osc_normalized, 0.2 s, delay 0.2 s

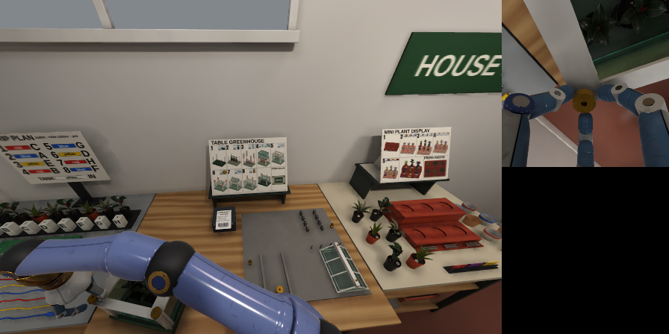R 254 606 183, 1 0 -100, -92 -40 -1, 32, tips 0 -24 147, 21 12 146, -21 12 146. Base. Camera 27 143 804, 81 -8 -58, -9 -100 0

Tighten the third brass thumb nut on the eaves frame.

[0.000, 0.000, -0.002, -0.004, -0.013, 0.595, 0.55, 0.000, 0.000, 0.000, 0.000, 0.000, 0.000, 0.000, 0.000, 0.000, 0.000, 0.000, 0.000]
